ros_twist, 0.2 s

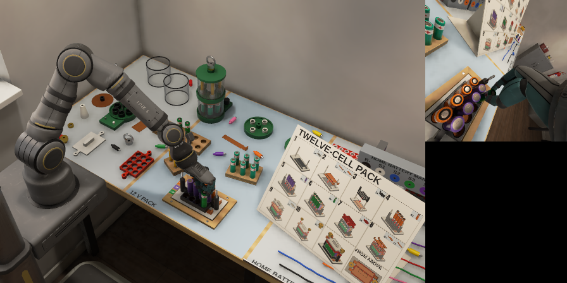R 315 -360 908, -1 0 -100, 0 -100 0, 6, tips 13 25 104, 13 51 106, 6 38 53. Base. Camera -459 -913 2029, 60 40 -69, 56 -83 0

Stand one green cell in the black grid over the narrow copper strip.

twist: {linear: {x: -0.001, y: -0.002, z: -0.008}, angular: {x: 0.00, y: 0.00, z: 0.00}}
gripper: {position: 0.000}
thumb: {thumb_x: 0.000, thumb_y: 0.000, thumb_z: 0.000}
index: {index_x: 0.000, index_y: 0.000, index_z: 0.000}
middle: {middle_x: 0.000, middle_y: 0.000, middle_z: 0.000}
cmd_vel: {linear: {x: 0.000, y: 0.000}, angular: {z: 0.00}}
